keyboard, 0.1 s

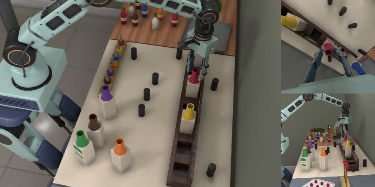R 212 947 886, 0 100 1, -63 -1 78, 48. Base. Camera 1903, 0 77 63, 100 0 0

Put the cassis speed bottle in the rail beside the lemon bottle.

> r3
